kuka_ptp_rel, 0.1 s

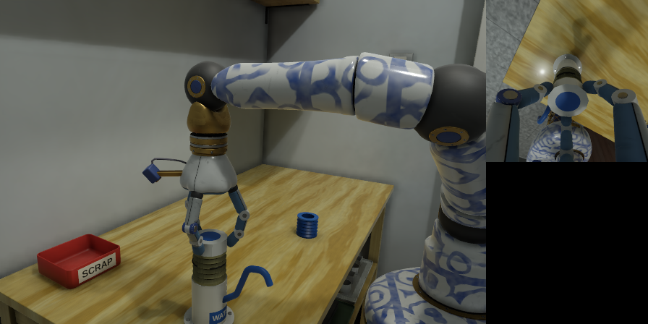R joints 111 -50 98 84 50 88 87, 510 194 158, -1 0 -100, -14 -99 0, 52, tips 0 -31 146, 30 17 146, -31 17 146. Torso joints 389. Base. Camera 320 719 428, 24 -94 -24, -97 -26 3

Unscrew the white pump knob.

PTP_REL {A1 0.25, A2 1.60, A3 1.94, A4 0.24, A5 -1.68, A6 -1.36, A7 -10.65}
GRIP(36.8)
